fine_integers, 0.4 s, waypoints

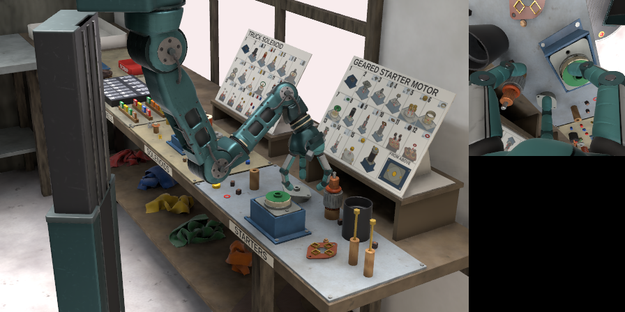R 423 205 142, -1 1 -100, -89 45 1, 71, tips 0 -44 150, 38 22 150, -37 21 150. Base. Camera 339 -1473 951, -6 91 -40, 100 6 0
42276,20513,14236,-16490,26726,247,7067,0,-4381,15006,3839,2217,15022,-3703,2138,14963,0,0,0

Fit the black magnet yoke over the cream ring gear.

56449,18004,13632,-16898,26412,77,8910,0,-5272,15267,4566,2664,15238,-4598,2631,15257,6,0,1
